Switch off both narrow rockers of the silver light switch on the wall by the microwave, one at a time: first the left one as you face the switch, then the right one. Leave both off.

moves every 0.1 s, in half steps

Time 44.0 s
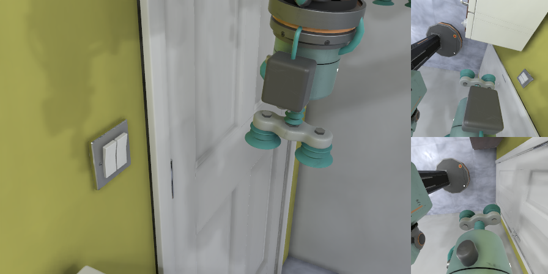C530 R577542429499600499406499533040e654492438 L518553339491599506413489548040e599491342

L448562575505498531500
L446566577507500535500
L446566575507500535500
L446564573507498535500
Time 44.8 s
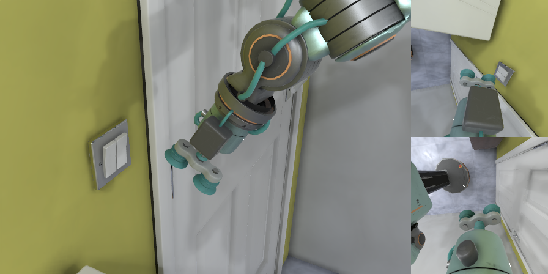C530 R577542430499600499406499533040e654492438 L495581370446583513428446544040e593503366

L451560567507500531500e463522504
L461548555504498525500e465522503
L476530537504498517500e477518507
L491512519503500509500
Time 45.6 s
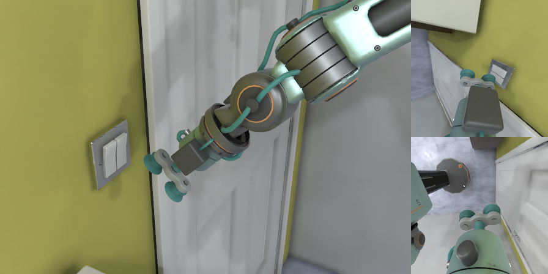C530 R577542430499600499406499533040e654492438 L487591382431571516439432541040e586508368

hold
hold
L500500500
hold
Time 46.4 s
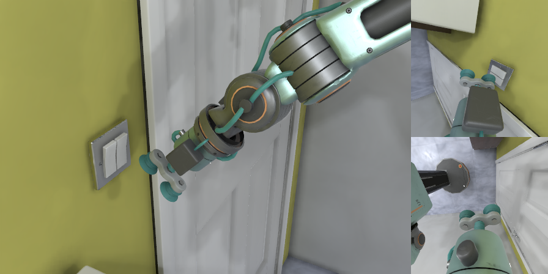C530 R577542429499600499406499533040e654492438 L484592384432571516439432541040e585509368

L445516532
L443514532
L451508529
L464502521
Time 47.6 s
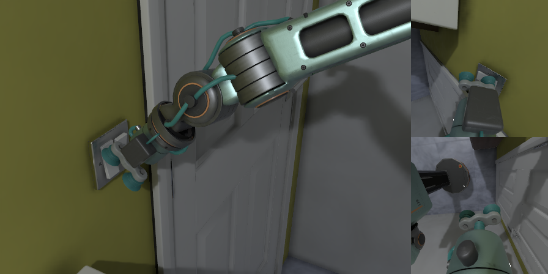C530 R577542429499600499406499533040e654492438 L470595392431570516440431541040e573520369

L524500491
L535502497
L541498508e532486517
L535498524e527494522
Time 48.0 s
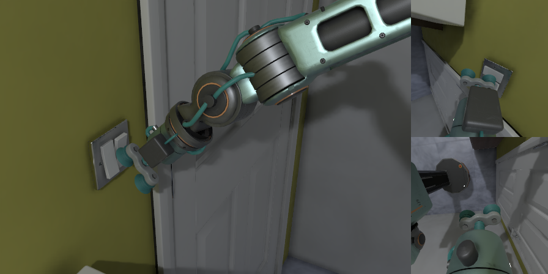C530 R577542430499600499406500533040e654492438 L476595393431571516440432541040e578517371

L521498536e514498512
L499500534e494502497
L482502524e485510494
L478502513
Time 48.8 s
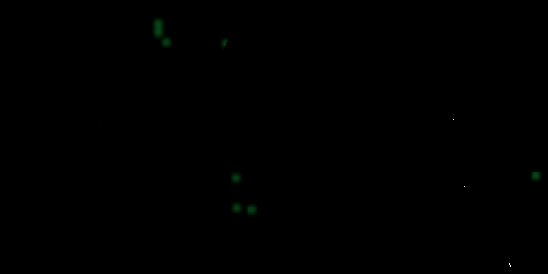C530 R577542429499600499406499533040e654492438 L474595400431571516439432541040e576520371

hold
hold
hold
L511498496
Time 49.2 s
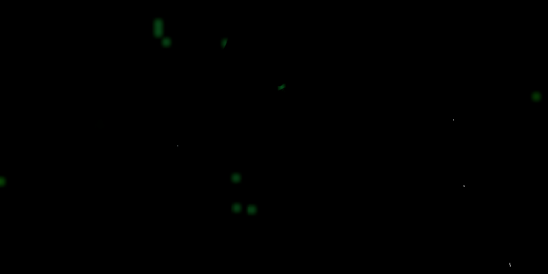C530 R577542429499600499406499533040e654492438 L474595400431571516440432541040e576520371

L531496484
L555490474
L574478465e551442482
L585470460e555436468
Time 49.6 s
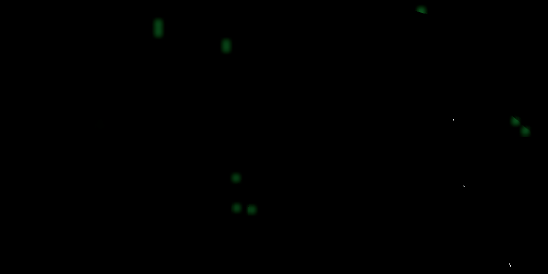C530 R576542430499600499406500533040e654492438 L486592394431570516440431541040e583511370

L583472462
L567478470
L546486479
L522494489
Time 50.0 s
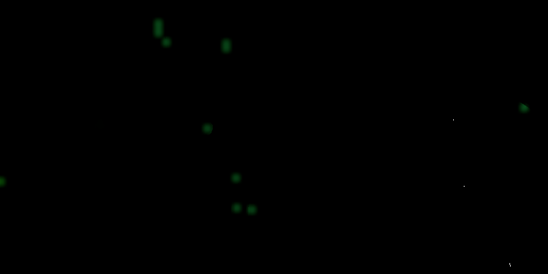C530 R577542430499600499406499533040e654492438 L499588388431570516440431541040e594502365

L507498497
L500500500
hold
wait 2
L502498500
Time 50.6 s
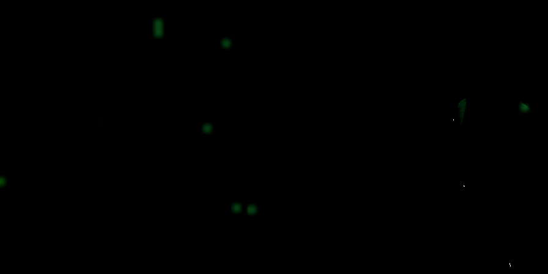C530 R577542430499600499406499533040e654492438 L499588388431571516440432541040e595501364

L502498502
hold
hold
hold
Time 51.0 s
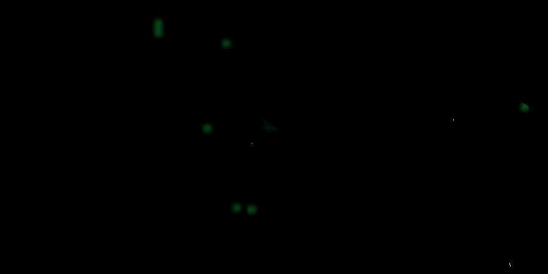C530 R577542430499600499406499533040e654492438 L499588389431571516440432541040e595501365

hold
hold
hold
hold
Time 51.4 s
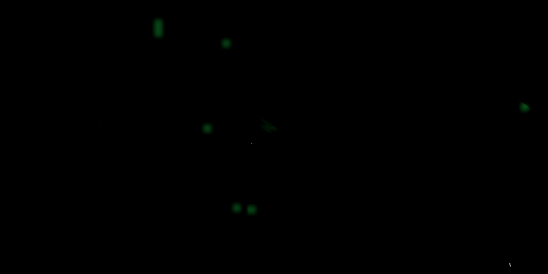C530 R577542430499600499406499533040e654492438 L499588389431571516440432541040e595501365

hold
hold
hold
hold
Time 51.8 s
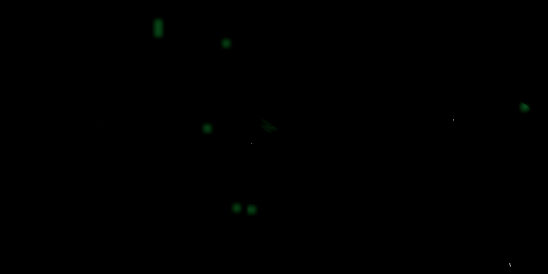C530 R577542430499600499406499533040e654492438 L499588389431571516440432541040e595501365

done
